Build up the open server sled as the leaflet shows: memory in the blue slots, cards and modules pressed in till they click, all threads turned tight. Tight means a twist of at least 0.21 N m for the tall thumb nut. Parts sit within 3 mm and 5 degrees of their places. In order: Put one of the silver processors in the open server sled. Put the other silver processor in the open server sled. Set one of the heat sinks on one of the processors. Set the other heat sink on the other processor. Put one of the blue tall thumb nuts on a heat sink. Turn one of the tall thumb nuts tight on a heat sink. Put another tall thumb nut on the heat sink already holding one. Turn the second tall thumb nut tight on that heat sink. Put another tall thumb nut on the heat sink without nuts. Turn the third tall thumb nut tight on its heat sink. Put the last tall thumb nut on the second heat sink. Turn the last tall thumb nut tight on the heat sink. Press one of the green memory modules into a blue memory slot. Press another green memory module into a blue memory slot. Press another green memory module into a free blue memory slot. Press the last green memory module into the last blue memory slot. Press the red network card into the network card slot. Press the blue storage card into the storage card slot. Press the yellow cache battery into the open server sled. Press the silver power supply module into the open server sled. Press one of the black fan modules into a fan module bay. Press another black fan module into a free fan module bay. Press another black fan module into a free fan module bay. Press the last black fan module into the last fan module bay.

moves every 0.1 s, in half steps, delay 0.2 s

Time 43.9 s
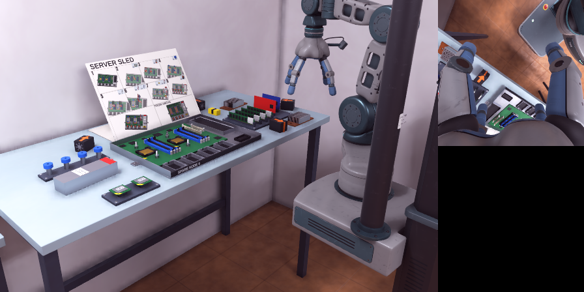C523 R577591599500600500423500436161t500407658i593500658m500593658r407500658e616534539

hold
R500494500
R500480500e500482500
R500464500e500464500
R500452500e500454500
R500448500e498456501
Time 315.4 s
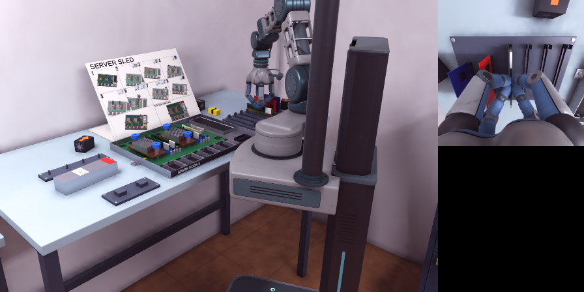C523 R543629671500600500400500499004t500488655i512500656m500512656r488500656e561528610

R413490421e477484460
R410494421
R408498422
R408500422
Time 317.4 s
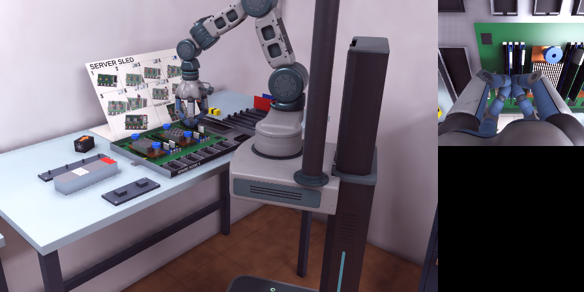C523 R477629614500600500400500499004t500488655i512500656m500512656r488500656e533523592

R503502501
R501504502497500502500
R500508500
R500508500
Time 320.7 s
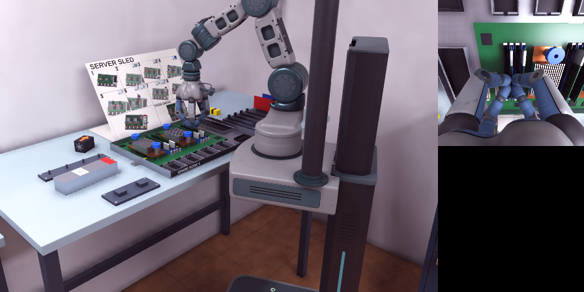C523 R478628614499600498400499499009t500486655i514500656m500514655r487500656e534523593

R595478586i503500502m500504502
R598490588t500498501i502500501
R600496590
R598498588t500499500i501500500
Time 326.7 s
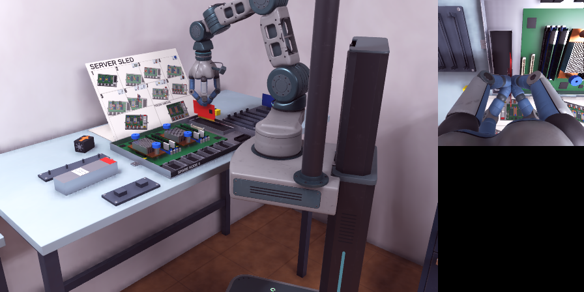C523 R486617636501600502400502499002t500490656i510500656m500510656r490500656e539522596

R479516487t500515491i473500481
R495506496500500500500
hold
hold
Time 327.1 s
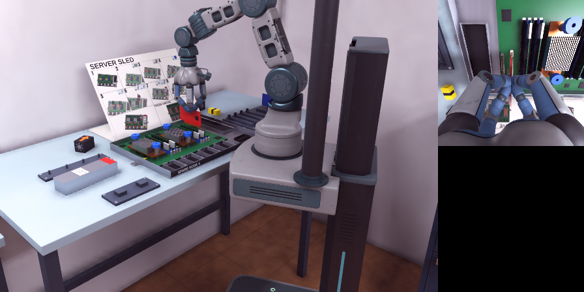C523 R476620629501600501400501499002t500490656i510500656m500510656r490500656e532524596

hold
R500498500
hold
R500498500
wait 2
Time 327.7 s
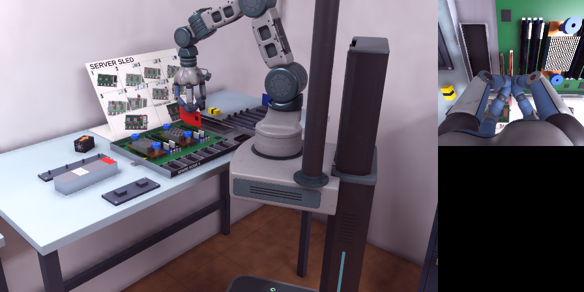C523 R476620629502600501400502499002t500490656i510500656m500510656r490500656e532524596

hold
R501500502498500504500
R501502502493500507500
R504504502493500507500
R501508502
R499510498
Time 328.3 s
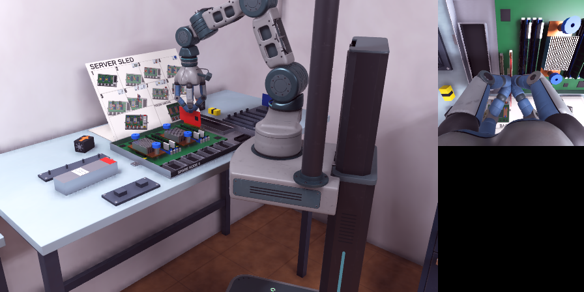C523 R476620629499600499400499499002t500490656i510500656m500510656r490500656e533524597

R499510498
R500510500
R500512500
R500508500
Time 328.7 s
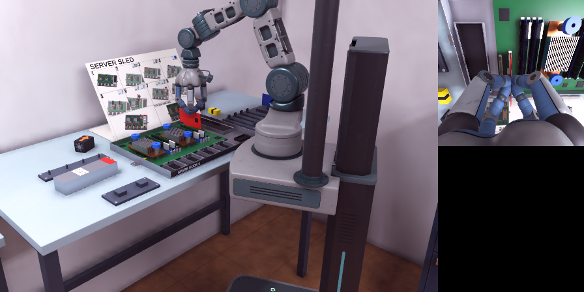C523 R476622629498600498400498499002t500490656i510500656m500510656r490500656e533524598

R500504500
hold
hold
R500508500t500523485i462500468m501463470r536500471
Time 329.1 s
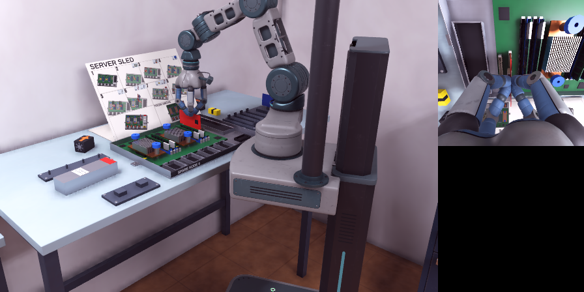C523 R476624629497600498400497499002t500490656i510500656m500510656r490500656e532524598

R500514500t500527481i457500460m501458462r541500463
R500518500t500527480i457500459m501458461r541500462
R502522499m501458461
R502526499t500528478i458500461r541500462
R502530499
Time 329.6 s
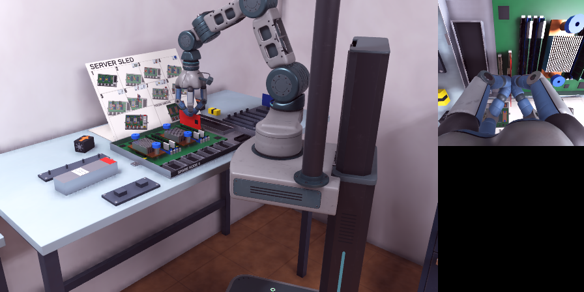C523 R476624629497600498400497499000t500490655i509500656m500509656r490500655e532524598

hold
hold
hold
R499514503
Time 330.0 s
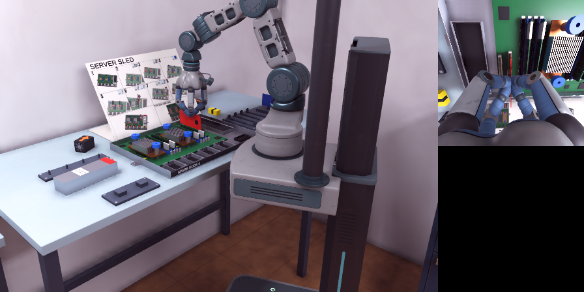C523 R476624629497600498400497499000t500490655i509500656m500509656r491500655e532524598

R499504503t500522485i466500473m500467473r533500474
R498502501t500508496i487500493m500487493r512500493
R498502501t500499500i501500500m500501500r499500500
Rt500497500i503500500m500503500r497500500
hold
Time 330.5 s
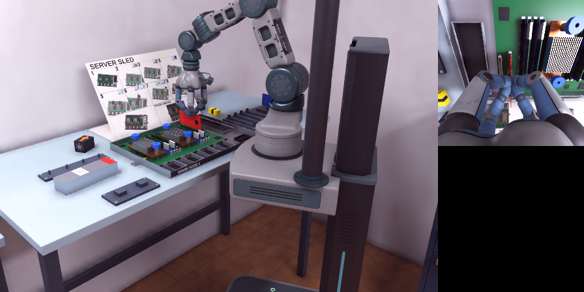C523 R476624629497600498400497499001t500490655i510500656m500510656r490500656e532524598

hold
hold
Ri500500499
R501498502m500500499
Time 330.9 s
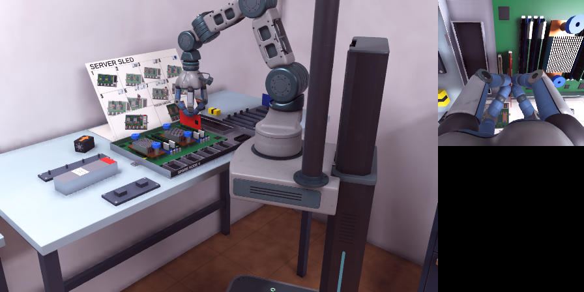C523 R476624629498600498400497499008t500487655i513500656m500513656r487500656e532524598

R505478504t500500499r500500499
R514460510t500498499i501500499m500501499r498500499
R545460530t500499500i502500500m500502500r498500500
R574474551t500497502i504500501m500504501r496500501
R593486565t500496503i504500502m500504502r496500502
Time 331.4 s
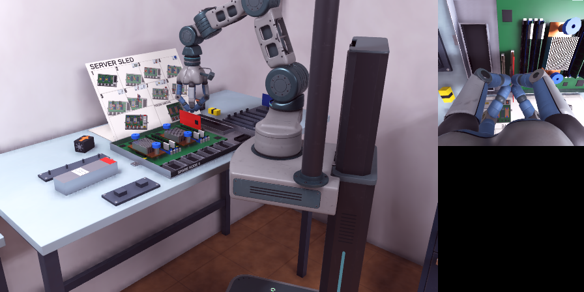C523 R478619630497600498400497499009t500486654i514500655m500514655r486500655e534523597

R596494570t500496502i504500502m500504502r496500502
R598498569501500497500
R599500571e543508514
R599500571t500499500
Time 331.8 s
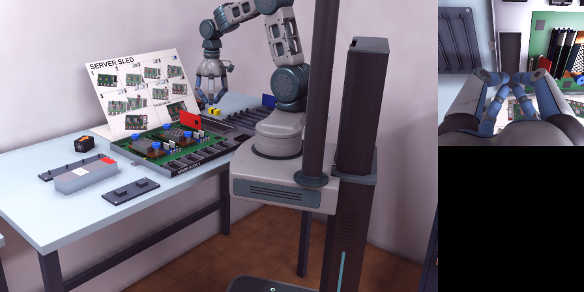C523 R497616644497600498400497499017t500482657i518500657m500518657r482500657e544522598

R600500570502500499500
R598500569503500498500
R599500571
R599500571
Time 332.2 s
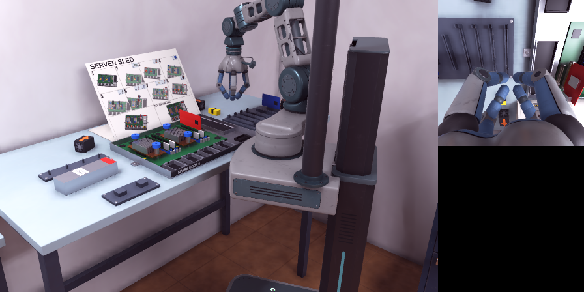C523 R518616658498600498400498499019t500481657i519500657m500519657r481500657e553524601

R599500571
R598502569
R598502569503500498500
R591506566
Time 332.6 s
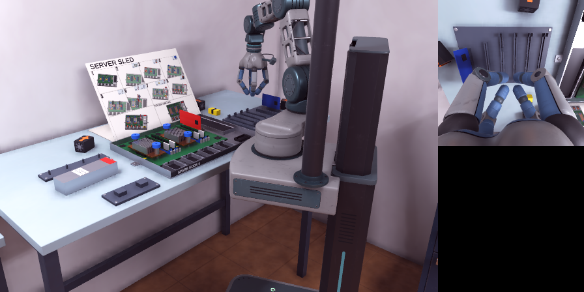C523 R539616673499600499400499499019t500481657i519500658m500519657r481500657e559526608

R582508560
R559516544e522528533
R537522526
R514516510
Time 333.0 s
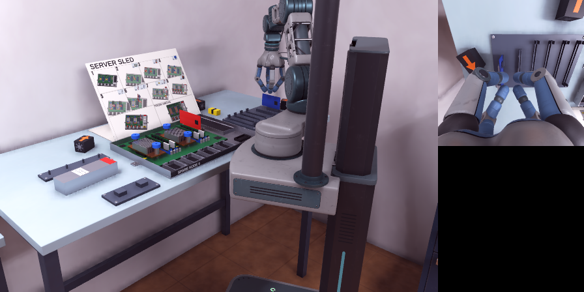C523 R557617686499600499400499499019t500481657i519500658m500519657r481500657e565531616

R502504503
hold
hold
hold
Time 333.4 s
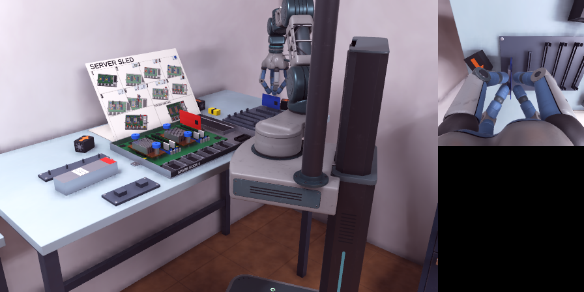C523 R560620688500600500400500499019t500481657i519500658m500519657r481500657e567534619

hold
hold
R500502500
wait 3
R499508498
